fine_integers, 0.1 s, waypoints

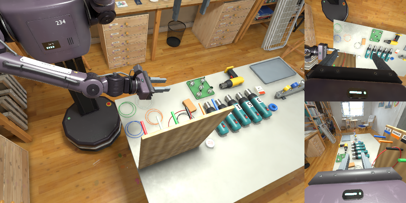R 515 324 379, 18 95 -26, 98 -18 3, 36. L 403 452 594, 0 0 -100, 0 100 0, 110. Camera 864 28 931, -45 32 -83, 46 88 9
51544,32366,37933,-15342,-13191,-12160,3554,40341,45156,59397,5,-31408,25,11000

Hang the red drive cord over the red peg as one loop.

53507,32773,36386,-16236,-11363,-12771,3554,40319,45203,59377,4,-31417,12,11000
